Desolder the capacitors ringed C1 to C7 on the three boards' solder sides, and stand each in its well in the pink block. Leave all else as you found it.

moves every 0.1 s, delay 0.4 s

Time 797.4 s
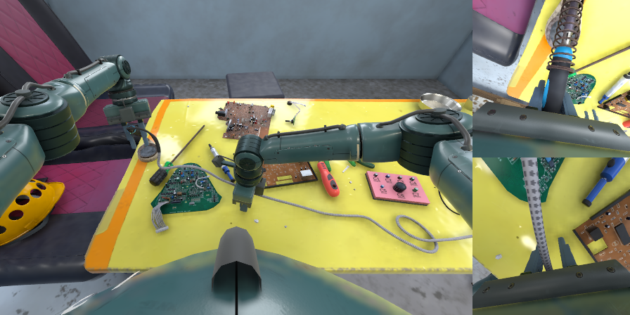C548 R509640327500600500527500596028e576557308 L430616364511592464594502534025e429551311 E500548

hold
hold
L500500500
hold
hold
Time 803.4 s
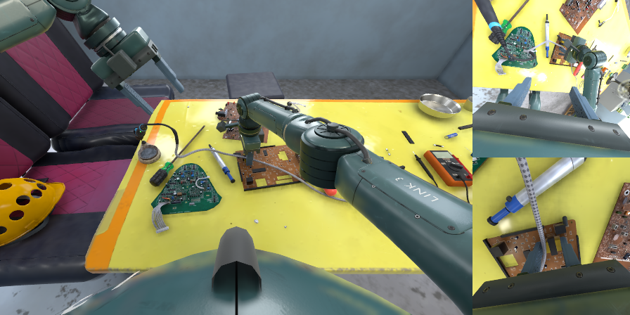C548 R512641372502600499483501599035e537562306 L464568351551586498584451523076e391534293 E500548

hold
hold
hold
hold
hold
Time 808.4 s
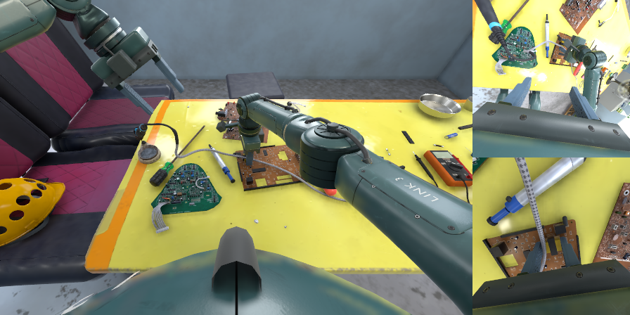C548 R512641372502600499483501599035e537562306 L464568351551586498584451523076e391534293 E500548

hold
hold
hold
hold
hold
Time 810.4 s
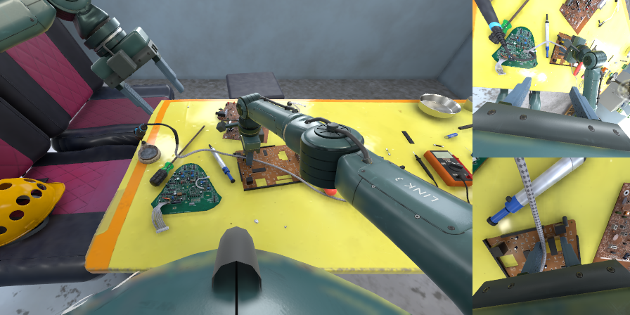C548 R512641372502600499483501599035e537562306 L464568351551586498584451523076e391534293 E500548

hold
hold
hold
hold
hold
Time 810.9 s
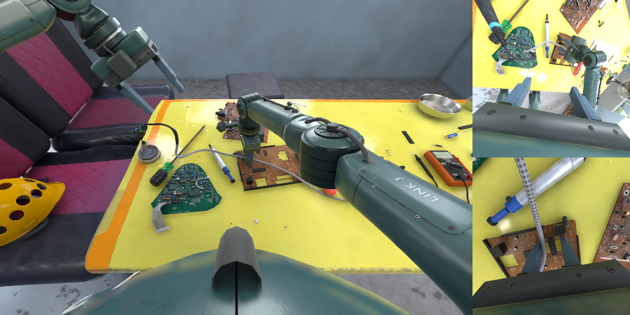C548 R512641372502600499483501599035e537562306 L464568351551586498584451523076e391534293 E500548

hold
hold
hold
hold
hold
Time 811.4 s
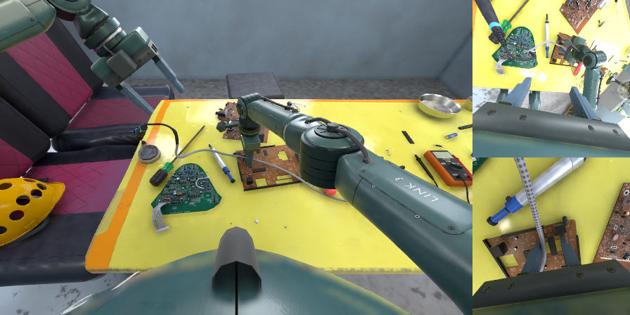C548 R512641372502600499483501599035e537562306 L464568351551586498584451523076e391534293 E500548

hold
hold
hold
hold
hold
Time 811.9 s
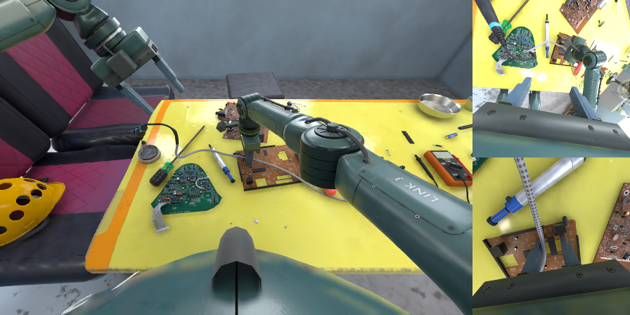C548 R512641372502600499483501599035e537562306 L464568351551586498584451523076e391534293 E500548

hold
hold
hold
hold
hold
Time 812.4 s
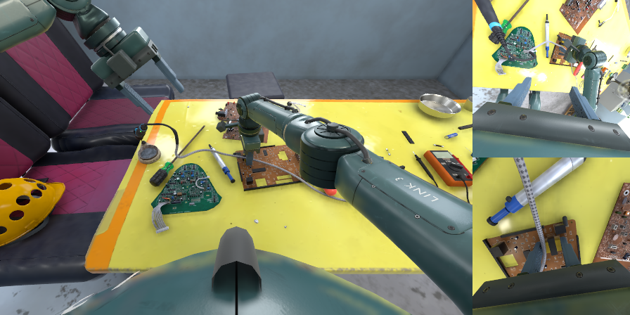C548 R512641372502600499483501599035e537562306 L464568351551586498584451523076e391534293 E500548

hold
hold
hold
hold
hold
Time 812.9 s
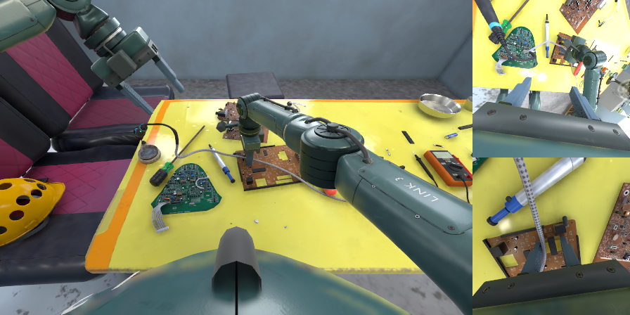C548 R512641372502600499483501599035e537562306 L464568351551586498584451523076e391534293 E500548

hold
hold
hold
hold
hold
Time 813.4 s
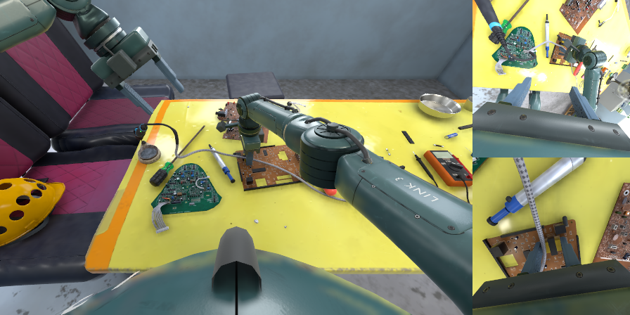C548 R512641372502600499483501599035e537562306 L464568351551586498584451523076e391534293 E500548

hold
hold
hold
hold
hold
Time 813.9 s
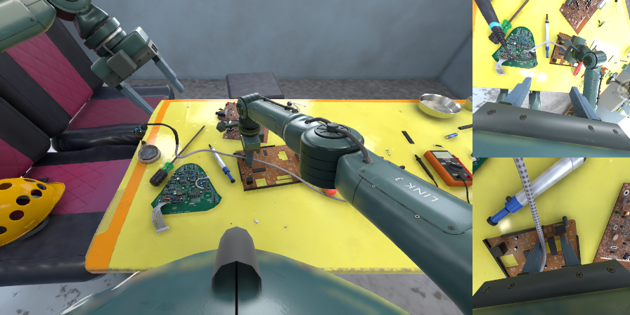C548 R512641372502600499483501599035e537562306 L464568351551586498584451523076e391534293 E500548

hold
hold
hold
hold
hold
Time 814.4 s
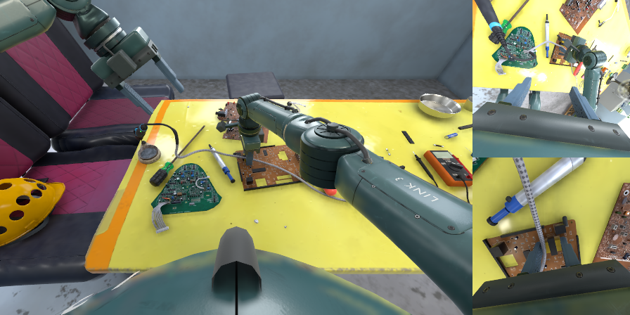C548 R512641372502600499483501599035e537562306 L464568351551586498584451523076e391534293 E500548

hold
hold
hold
hold
hold
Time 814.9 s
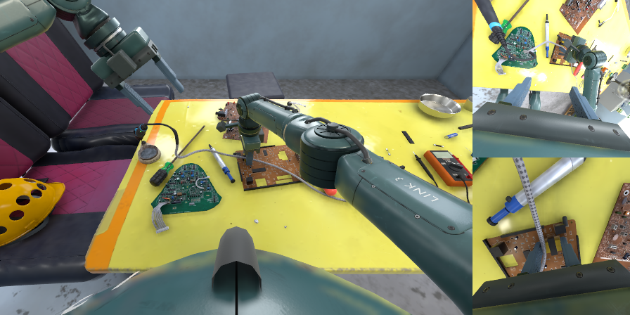C548 R512641372502600499483501599035e537562306 L464568351551586498584451523076e391534293 E500548

hold
hold
hold
hold
hold
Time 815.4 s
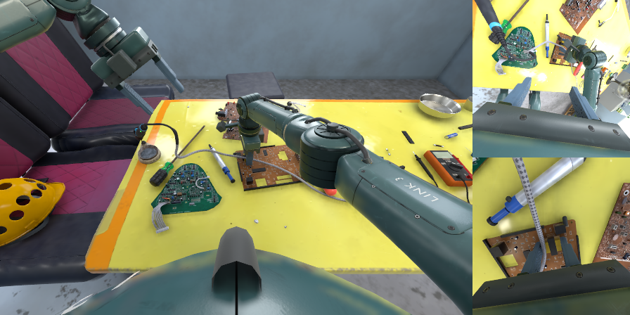C548 R512641372502600499483501599035e537562306 L464568351551586498584451523076e391534293 E500548

hold
hold
hold
hold
hold
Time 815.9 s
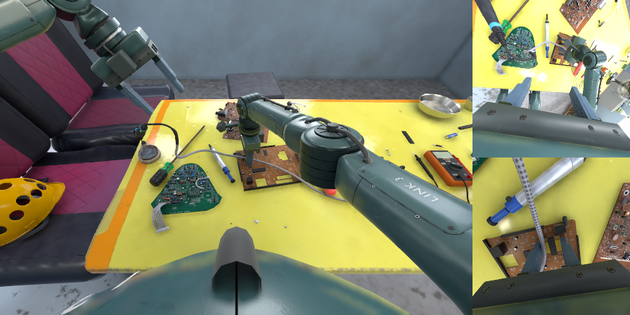C548 R512641372502600499483501599035e537562306 L464568351551586498584451523076e391534293 E500548

hold
hold
hold
hold
hold
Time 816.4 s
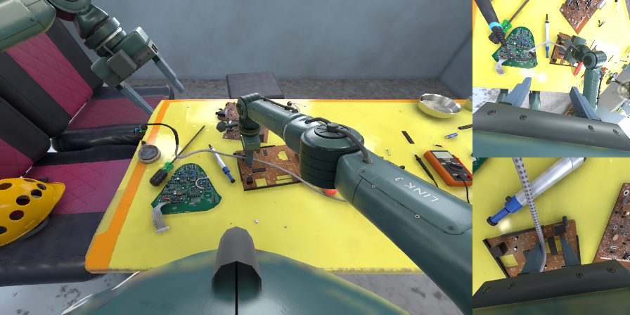C548 R512641372502600499483501599035e537562306 L464568351551586498584451523076e391534293 E500548

hold
hold
hold
hold
hold
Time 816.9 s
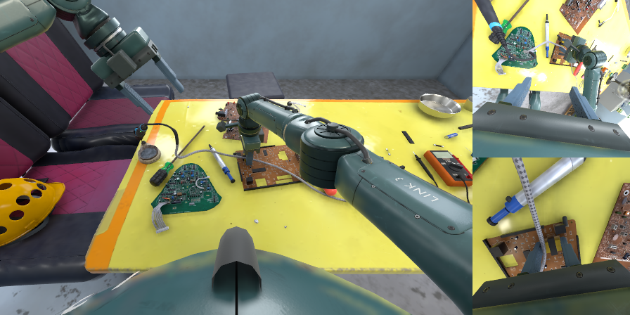C548 R512641372502600499483501599035e537562306 L464568351551586498584451523076e391534293 E500548

hold
hold
hold
hold
hold
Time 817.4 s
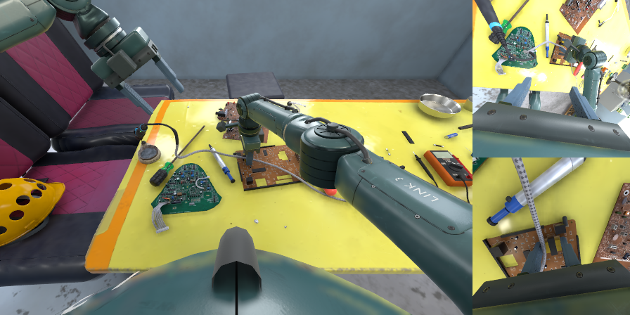C548 R512641372502600499483501599035e537562306 L464568351551586498584451523076e391534293 E500548

hold
hold
hold
hold
hold
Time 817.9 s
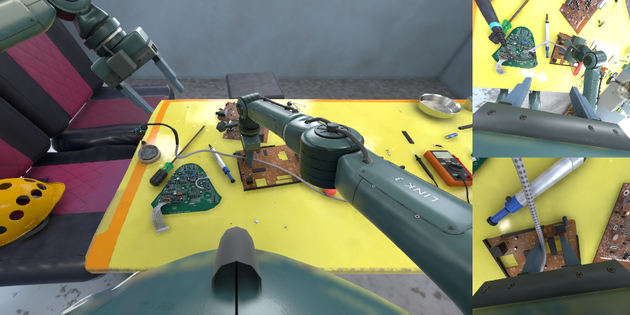C548 R512641372502600499483501599035e537562306 L464568351551586498584451523076e391534293 E500548

hold
hold
hold
hold
hold
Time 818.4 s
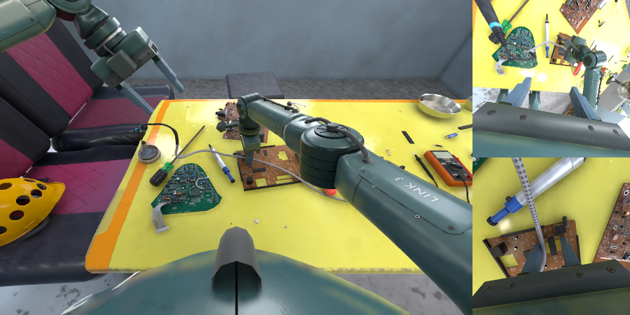C548 R512641372502600499483501599035e537562306 L464568351551586498584451523076e391534293 E500548

hold
hold
hold
hold
hold
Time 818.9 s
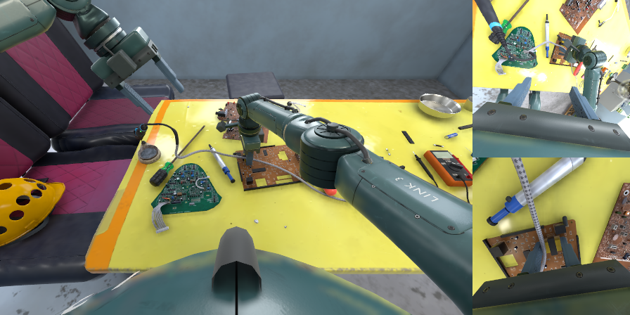C548 R512641372502600499483501599035e537562306 L464568351551586498584451523076e391534293 E500548

hold
hold
hold
hold
hold
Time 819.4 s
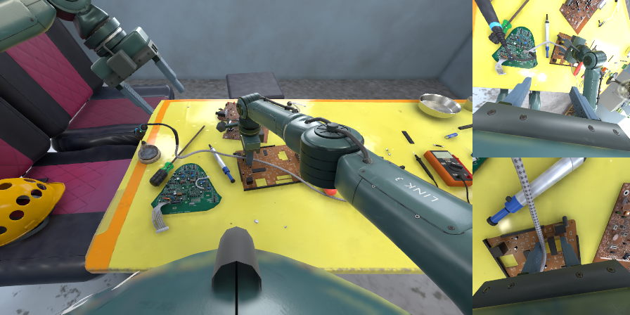C548 R512641372502600499483501599035e537562306 L464568351551586498584451523076e391534293 E500548

hold
hold
hold
hold
hold
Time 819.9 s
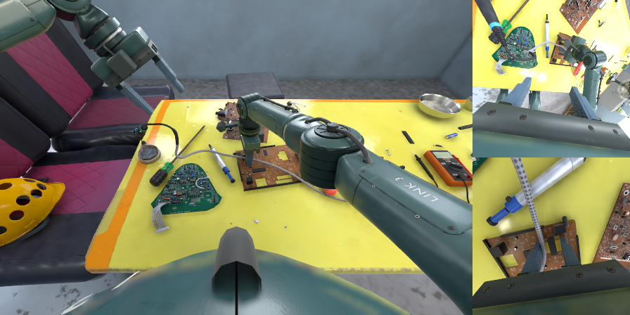C548 R512641372502600499483501599035e537562306 L464568351551586498584451523076e391534293 E500548

hold
hold
R500501499500500500510
R500501499500500500509
R501500499
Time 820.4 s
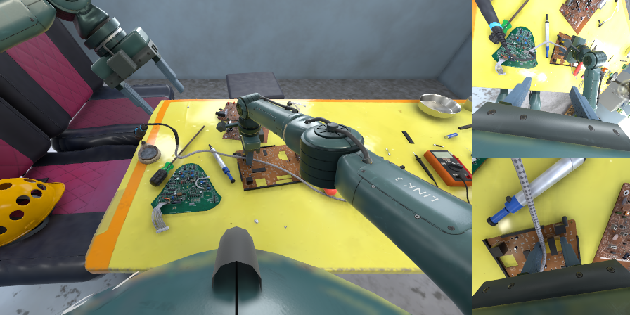C548 R512641372502600499483501599035e537562306 L464568351551586498584451523076e391534293 E500548

hold
hold
R500497500
R500493501
R500486501
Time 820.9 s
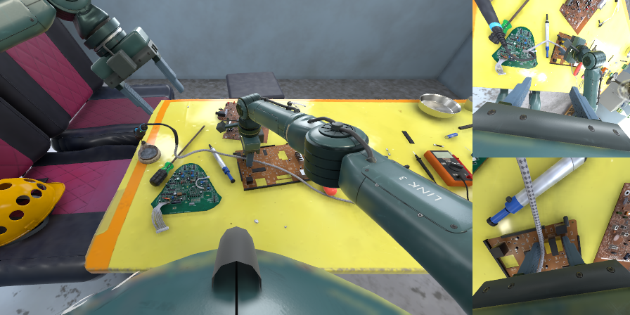C548 R509639371502600500483501598044e537560306 L461566350551586499584451524076e388532291 E500548

R500481500
R500478499
R499478497e517484507
R498482491499502500500
R498487484499504500500
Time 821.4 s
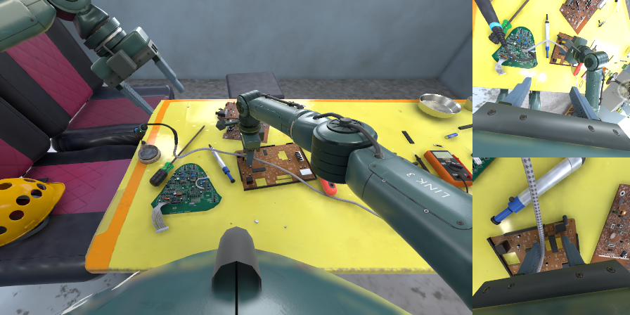C548 R512638372502600500483501599044e543560308 L464568351551586498584451523076e391534293 E500548

R497493476500506501500
R497497469500507501500
R498499465500508501500
R497500465499508501500
R497501465499508500500e519496498
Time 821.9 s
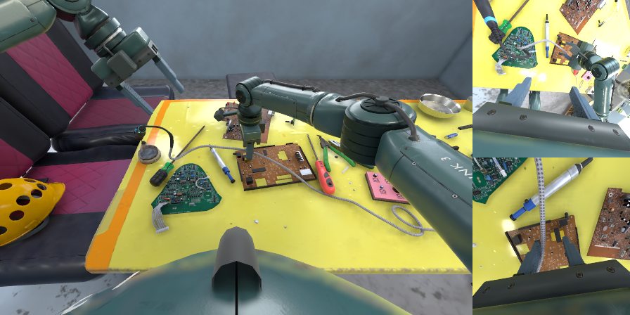C548 R512628367502600499487501599044e559553311 L464568351551586498584451523076e391534293 E500548

R496501465499508500500e514494499
R497500466499508501500
R497500466499508501500
R497502466500508500500
R497504468500507500500
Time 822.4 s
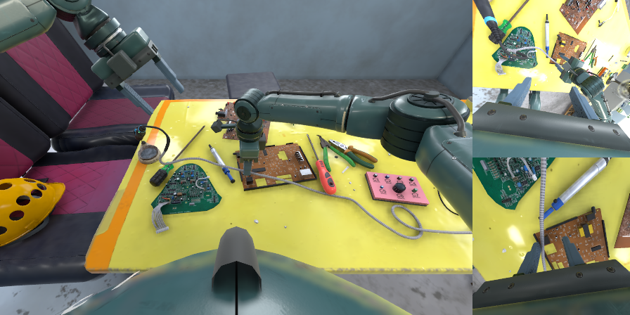C548 R510627348501600500502500600044e571551310 L464568351551586498584451523076e391534293 E500548

R497509473499505500500
R497514479499503500500
R497518484
R498519488
R499516492
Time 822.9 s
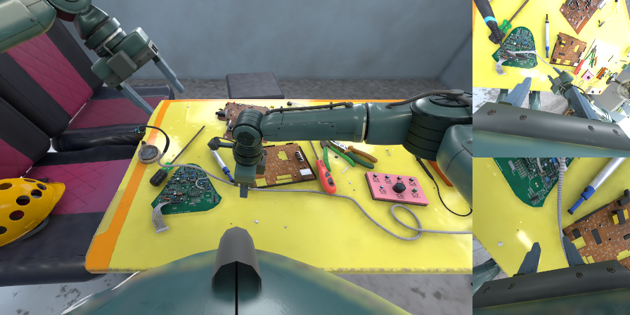C548 R508628330500600500516499599044e577552309 L464568351551586498584451523076e391534293 E500548

R499510496500501500532
R500505498
hold
hold
hold
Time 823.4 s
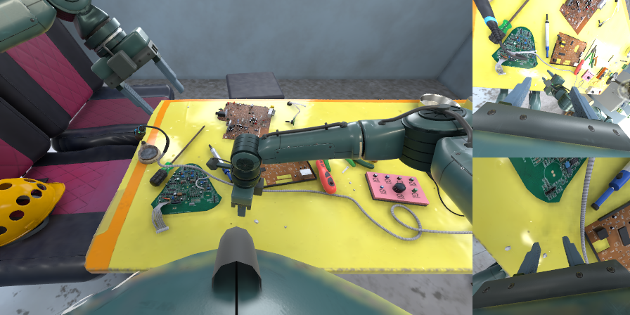C548 R507637323500600500518500598044e576557308 L464568351551586498584451523076e391534293 E500548

hold
hold
hold
R500496500500500500468 L497503503499500502476
R500490500 L492507506498498504500
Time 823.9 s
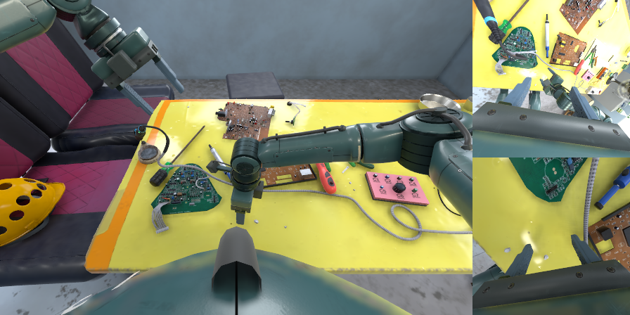C548 R507638323500600500519500598076e576557308 L464568351551586498584451523076e391534293 E500548

R500482500e503487502 L485512510496496507500
R500477501500499500500e502483503 L479516513495495510500
R501477507500498500500e502486502 L476519515494494512500
R501480515500497500500 L473520517493493513500
R503489528499494500500 L473520518492493514500
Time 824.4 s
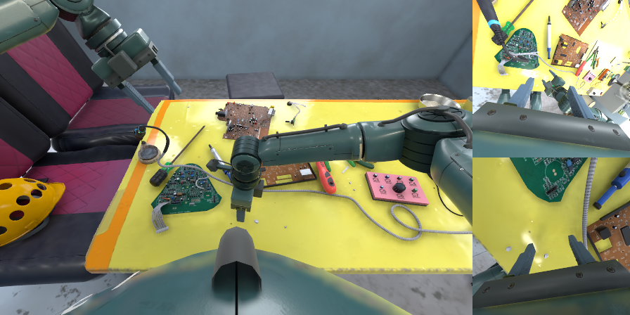C548 R507635323500600500519500598057e577554308 L461570353547588497585455526057e393534294 E500548

R504497540500492500500 L473521518492493514500
R505503547500490499500 L472521517493493514500
R504505550500489499500 L472521517493493514500
R505506551500489500500 L474519516493493513500
R506507551500490500500 L478517514494494511500
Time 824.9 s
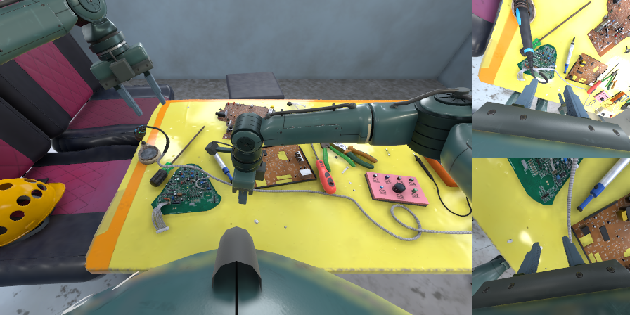C548 R508626330500600500513500599044e577550309 L449580361529595491589477539052e399533299 E500548

R505506548501490499500 L483512510496496509500
R504505543501491499500 L489508507497498506500
R503504532501493500500 L495504503499499503500
R502503522501496500500
R501502511501498499500
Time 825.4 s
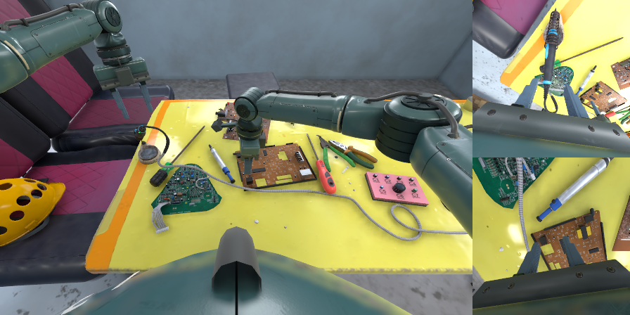C548 R508626358501600498492502600044e558552310 L431589369506598479585506553052e413534307 E500548

hold
R500501501
R500500501501500500500
hold
hold
